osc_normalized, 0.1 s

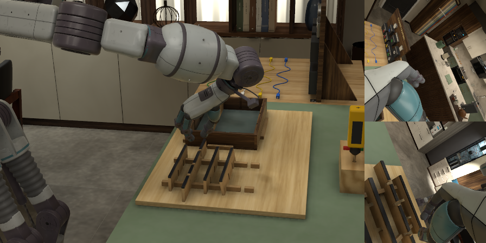R 708 -97 124, -23 37 -90, -86 -51 1, 18, tips 21 39 153, 30 77 154, 5 77 154. L 677 142 657, 84 -49 -21, -39 -83 40, 119, tips 21 14 152, 30 -130 154, 6 -130 154. Camera 1195 -1586 807, -31 87 -38, 95 32 -3

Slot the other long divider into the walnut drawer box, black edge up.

[0.001, -0.045, -0.010, 0.036, 0.006, -0.113, 0.70, 0.000, 0.000, 0.000, 0.000, 0.000, 0.000, 0.000, 0.000, 0.000, 0.000, 0.000, 0.000, 0.000, 0.000, 0.000, -1.00, 0.000, 0.000, 0.000, 0.000, 0.000, 0.000, 0.000, 0.000, 0.000]
